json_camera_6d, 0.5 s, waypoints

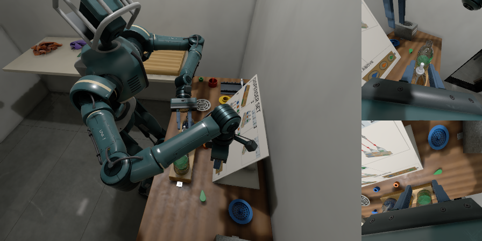R 128 130 636, 6 65 76, -23 75 -62, 52. L 15 25 767, 2 95 -30, -100 3 4, 34. Base. Camera 1624, -5 -65 -76
{"right": {"position": [0.128, 0.130, 0.636], "rotation": [0.971, 0.142, -0.192, -0.232, 0.750, -0.619], "gripper": 0.052}, "left": {"position": [0.015, 0.025, 0.767], "rotation": [-0.046, -0.297, -0.954, -0.999, 0.032, 0.038], "gripper": 0.034}, "base": [0.000, 0.000, 0.000]}

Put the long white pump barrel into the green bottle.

{"right": {"position": [0.128, 0.133, 0.633], "rotation": [0.970, 0.146, -0.195, -0.237, 0.747, -0.621], "gripper": 0.052}, "left": {"position": [0.044, -0.027, 0.783], "rotation": [0.109, -0.217, -0.970, -0.979, 0.144, -0.142], "gripper": 0.034}, "base": [0.000, 0.000, 0.000]}
